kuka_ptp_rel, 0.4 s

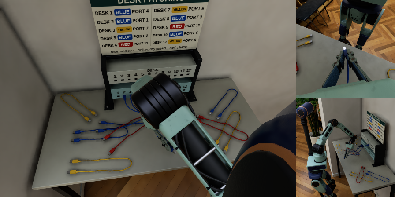R joints -52 52 -29 95 11 78 149, 343 149 80, -49 -44 -75, -73 68 8, 11. Torso joints 403. Base. Camera -2 252 820, 64 -1 -77, 1 -100 2

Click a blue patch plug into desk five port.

PTP_REL {A1 -0.74, A2 -3.56, A3 3.33, A4 -1.26, A5 -4.91, A6 3.80, A7 -11.11}
GRIP(0.0)
